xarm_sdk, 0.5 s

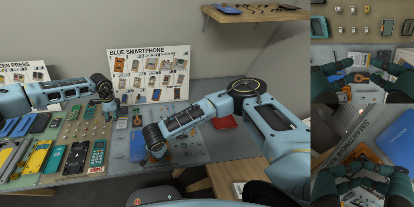R 308 -44 20, 7 -8 -99, 71 70 0, 0, tips 19 -8 109, 19 9 109, -19 6 108, -19 -7 108. L 512 157 75, 0 0 -100, 100 -2 0, 31, tips 19 23 109, 19 -24 109, -19 -24 109, -19 24 109. Base. Head -8 50. Camera 130 -10 600, 64 -8 -77, -13 -99 0
right.set_servo_cartesian([307.5, -43.8, 19.8, -179.9, 6.1, 134.7])
right.set_gripper_position(1)
right.move_thumb(18.6, -7.8, 109.5)
right.move_index(18.6, 8.6, 109.1)
right.move_middle(-18.6, 6.2, 108.1)
right.move_ring(-18.6, -6.5, 108.1)
left.set_servo_cartesian([511.9, 157.2, 74.9, -179.9, 0.1, 89.0])
left.set_gripper_position(234)
left.move_thumb(18.6, 23.2, 109.0)
left.move_index(18.6, -23.7, 109.1)
left.move_middle(-18.6, -23.7, 108.9)
left.move_ring(-18.6, 23.5, 108.7)
base.move(0.0, 0.0, 0.0)
head.move(-7.5, 50.0)

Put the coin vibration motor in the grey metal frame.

right.set_servo_cartesian([307.3, -44.2, 16.4, -179.9, 6.2, 134.8])
right.move_thumb(18.6, -6.6, 109.3)
right.move_index(18.6, 7.7, 109.1)
right.move_middle(-18.6, 5.2, 107.6)
right.move_ring(-18.6, -6.5, 107.6)
left.set_servo_cartesian([511.8, 157.3, 74.9, -179.9, 0.0, 89.0])
left.set_gripper_position(233)
left.move_thumb(18.6, 23.3, 109.0)
left.move_index(18.6, -23.7, 109.0)
left.move_middle(-18.6, -23.8, 108.8)
left.move_ring(-18.6, 23.6, 108.6)
base.move(0.1, 0.0, 0.0)
